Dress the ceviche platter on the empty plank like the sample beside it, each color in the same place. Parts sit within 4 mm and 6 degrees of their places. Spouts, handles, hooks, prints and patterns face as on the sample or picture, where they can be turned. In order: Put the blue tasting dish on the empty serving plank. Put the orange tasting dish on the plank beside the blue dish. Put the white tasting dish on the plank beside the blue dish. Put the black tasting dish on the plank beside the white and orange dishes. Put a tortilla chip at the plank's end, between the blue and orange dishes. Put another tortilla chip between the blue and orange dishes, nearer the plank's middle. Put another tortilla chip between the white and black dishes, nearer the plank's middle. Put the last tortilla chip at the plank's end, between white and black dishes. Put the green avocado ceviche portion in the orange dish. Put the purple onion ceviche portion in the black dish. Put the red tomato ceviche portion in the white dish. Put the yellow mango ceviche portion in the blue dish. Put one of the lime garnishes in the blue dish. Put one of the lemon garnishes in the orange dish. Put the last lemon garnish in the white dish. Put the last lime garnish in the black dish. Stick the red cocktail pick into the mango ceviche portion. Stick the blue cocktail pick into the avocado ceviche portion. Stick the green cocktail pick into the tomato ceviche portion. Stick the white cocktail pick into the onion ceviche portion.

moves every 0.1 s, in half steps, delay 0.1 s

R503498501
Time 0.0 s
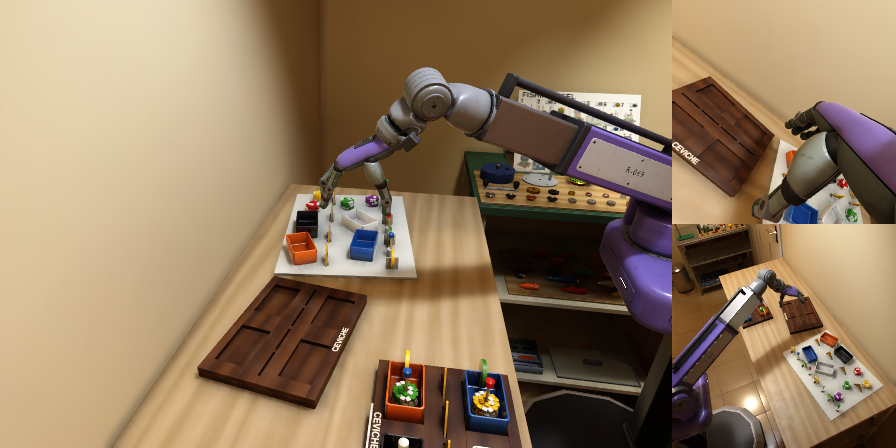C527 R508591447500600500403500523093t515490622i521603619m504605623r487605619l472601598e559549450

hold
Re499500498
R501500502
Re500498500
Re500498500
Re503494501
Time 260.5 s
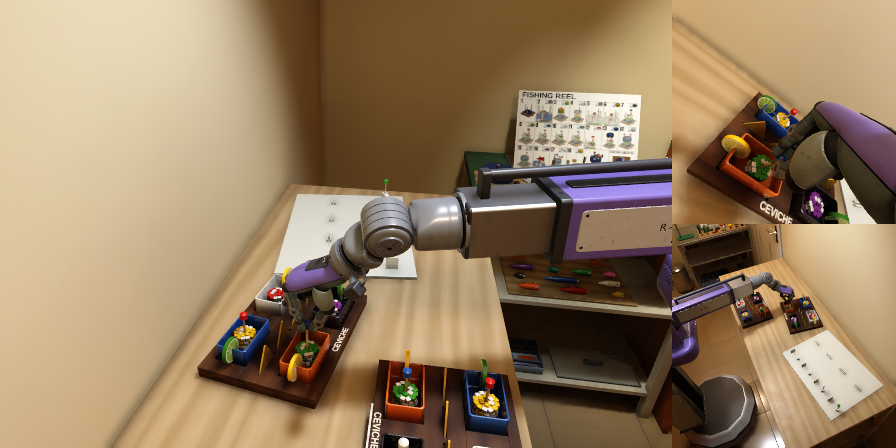C527 R487625406497600506406495534004t515537621i523552620m505558622r492529564l483531556e542574398

Rt500499500i500502500m500501500r500501500
Rt500499500m500501500r500501500
Rt500497500i500504501m500503500r500500499
Rt500495500i500508502m500505500r500500503l500499503
Rt500496500i500509502r499501505l499500505
Rt500498500i501507501m501502500r499501506l499501510
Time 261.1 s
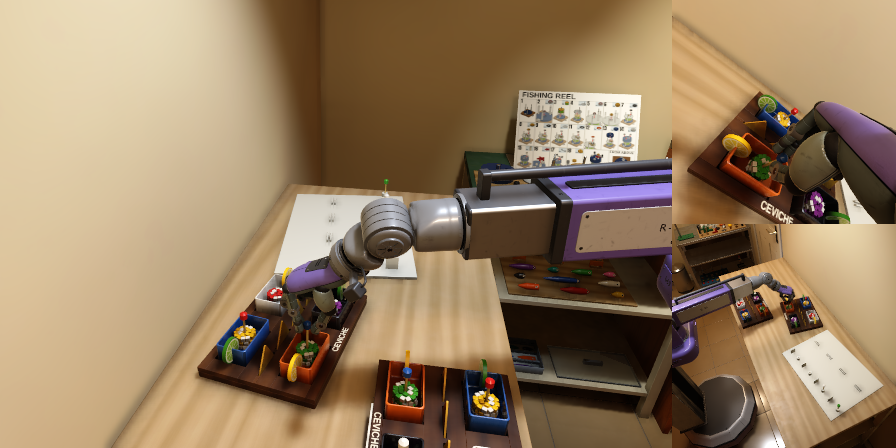C527 R487625406497600505406495534014t515532621i523559622m505563623r492529566l483530558e542574398

R501496502m501500500l500501509
R501484502r500501503l500500503
R503474503498500501500r500501503l500500504
R514470507494500496500r500501503l500501505
R524476511491500493500r500501503
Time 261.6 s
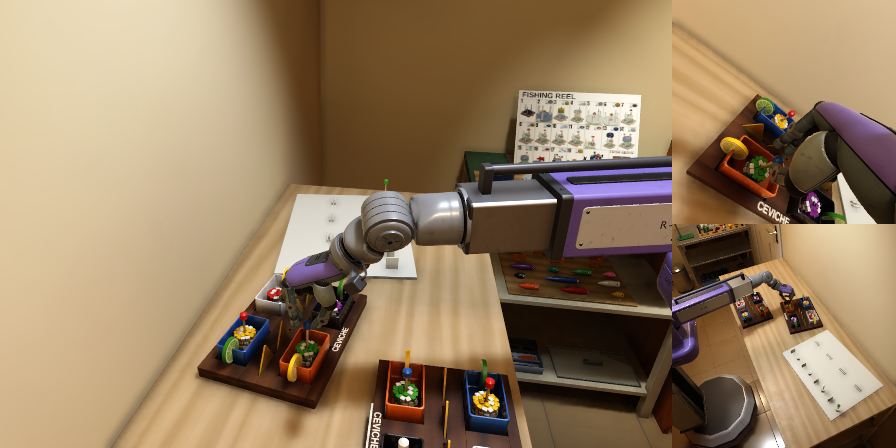C527 R488622406497600504406495534018t515531621i524564623m506564623r492531574l482531567e542572399

R524486511r500500502
R519496509497500497500r500500502
R511498506
hold
hold
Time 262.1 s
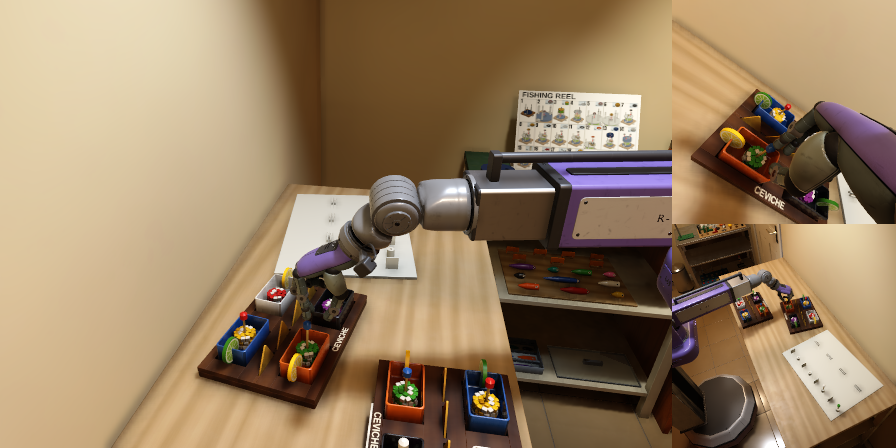C527 R492620408500600500406500534018t515531621i524564623m506564623r492531578l482532570e545569402

hold
R503506501
R503514501
R502516499499500503500
R500512500
R501512502
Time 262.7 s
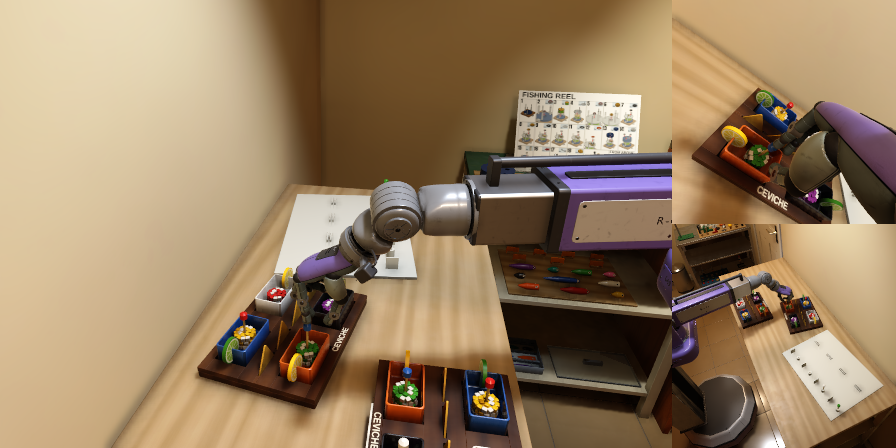C527 R492622408499600500406499534018t515531621i524564623m506564623r492531578l482532570e545571402

R501512502
R501512502i500501500
R499510503
R499506503
R501504502
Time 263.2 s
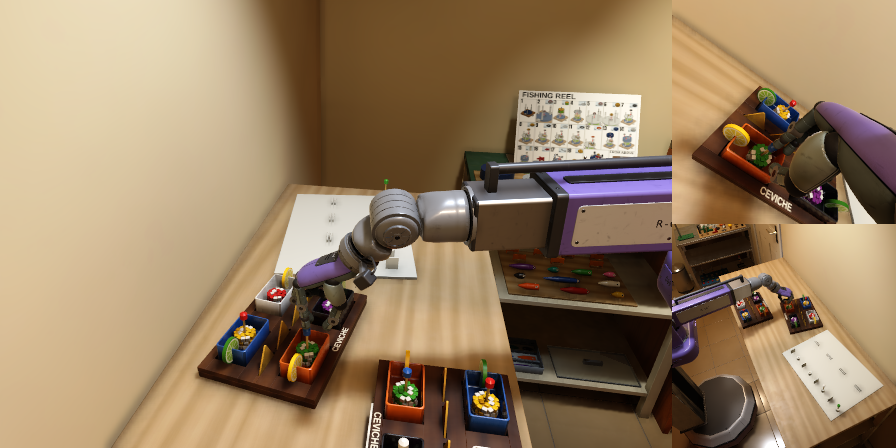C527 R492625408499600500406499534018t515531621i524564623m506564623r492531578l482532570e545573402

R503494501
R503486501
R503486501i500501499
Ri500500499
Ri500499500
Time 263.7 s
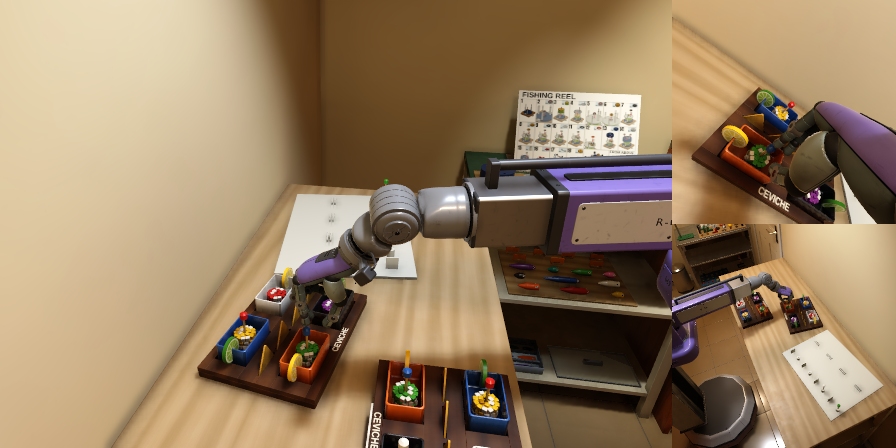C527 R492623408499600500406499534019t515531621i524564623m506564623r492531578l482532570e545572402

Ri500500501
hold
R502494506
R504488514
R509484531t500499501i500501500m500501501
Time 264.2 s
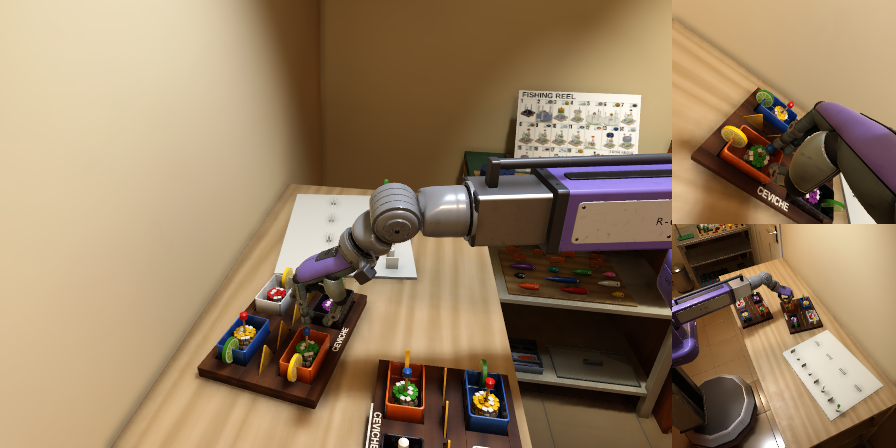C527 R492622408499600500406499534019t515531621i524564623m506564623r492531578l482532570e545571402

R517484556
R524488581m500501500
R528490601
R530492611
R531494613502502499500
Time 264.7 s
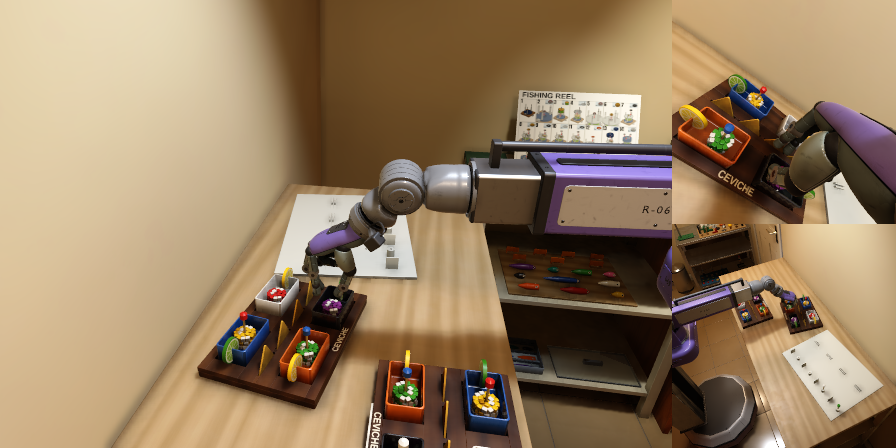C527 R497619427499600500406499534021t514530622i524565623m506565623r492531578l482532570e549569415

R531498613
R531498613
R531498613500502500500
R531498613
R531498613
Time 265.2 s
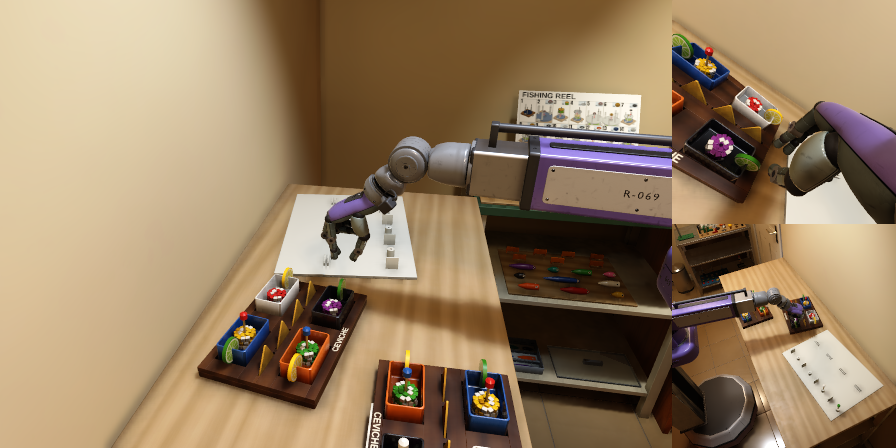C527 R504619456500600500406500535021t514530622i524565623m506565623r492531578l482532570e555568439

R531498613
R531498613502502499500
R531498613
R530498611
R531498613
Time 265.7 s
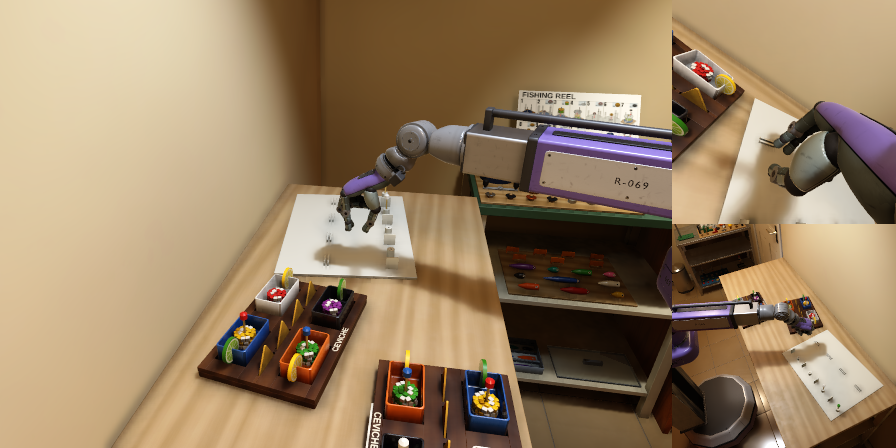C527 R512619485500600500407500536021t514530622i524565623m506565623r492531578l482532570e560568463

R531498613500502500500
R531498613
R530498611
R530498611502502499500
R530498611
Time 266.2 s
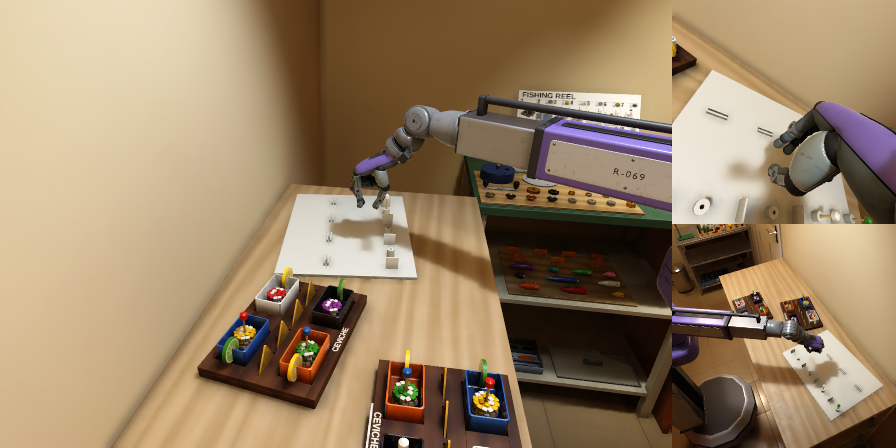C527 R520619514500600499407500537021t514530622i524565623m506565623r492531578l482532570e565568488

R530498611
R531500613
R530500611502502499500
R530498611
R531498613
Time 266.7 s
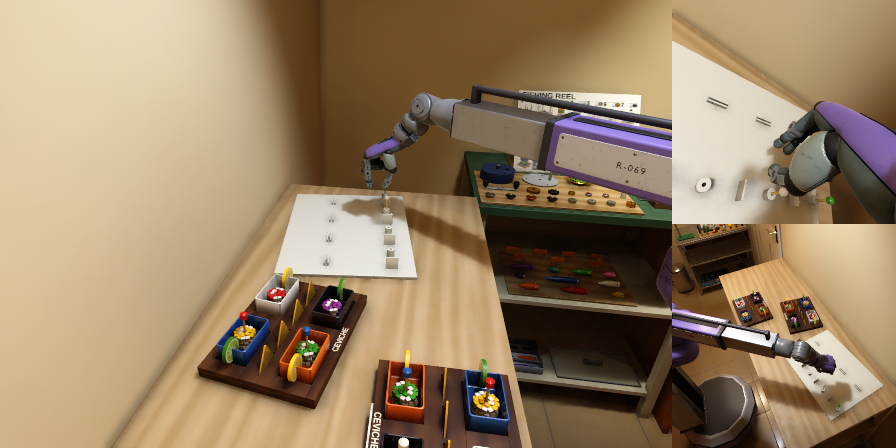C527 R527619544500600500407500538021t514530622i524565623m506565623r492531578l482532570e569568514

R532502610500502500500
R531508608
R527512599
R525520587
R519524564
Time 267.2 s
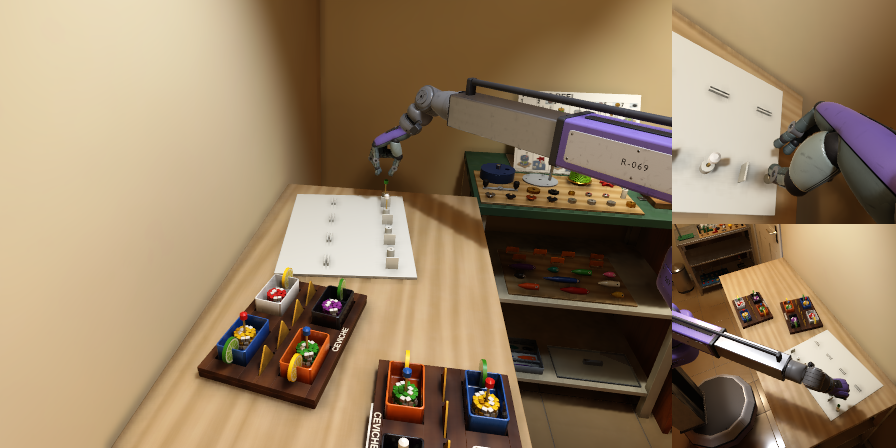C527 R535621572500600499408501538021t514530622i524565623m506565623r492531578l482532570e574570541

R510524533
R504516509
R502506499
hold
hold
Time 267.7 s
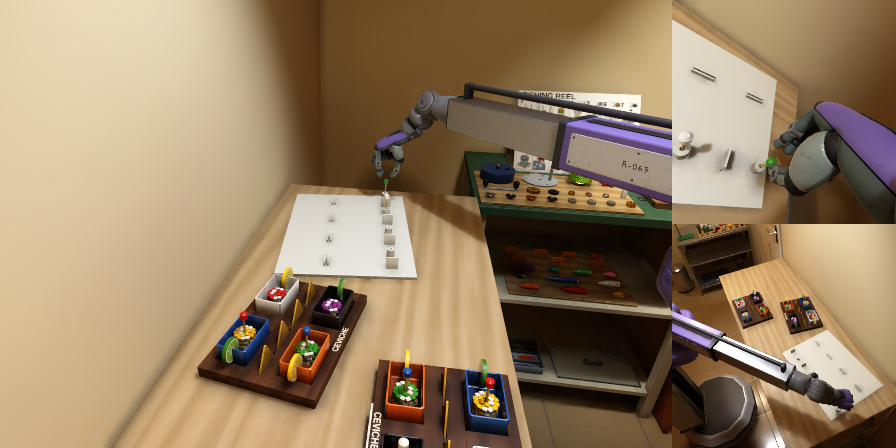C527 R537626578501600500408501538021t514530622i524565623m506565623r492531578l482532570e576574549

R499498498
hold
R498498496
hold
hold
hold
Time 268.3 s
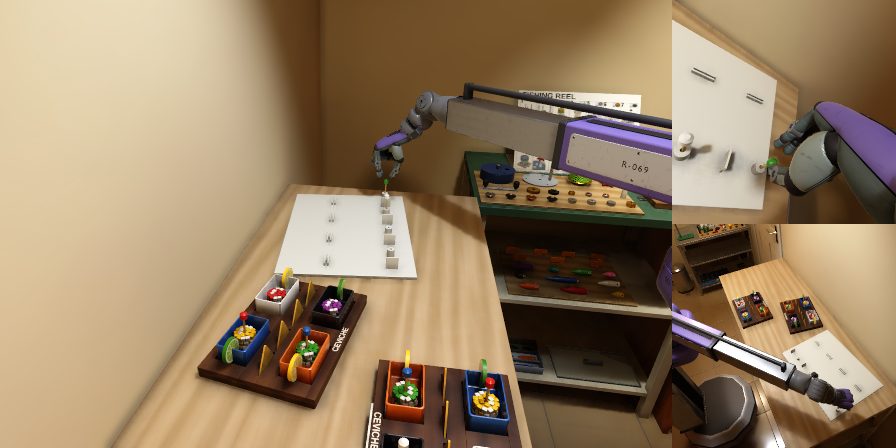C527 R536626578501600500408501538021t514530622i524565623m506565623r492531578l482532570e576574549

R501506497501502502500
R503514497
R505518496
R504518498
R502514499
R499510498
